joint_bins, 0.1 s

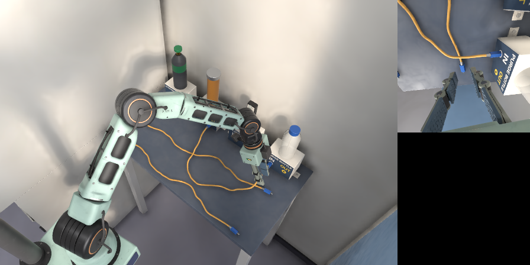R joints -5 50 -46 87 23 46 48, 545 -322 92, 1 -33 -94, 100 3 0, 32. Torso joints 381. Base. Camera -61 -420 1167, 49 30 -82, 51 -86 0

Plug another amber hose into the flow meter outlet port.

131 131 128 125 129 130 130 60 128 128 128 128
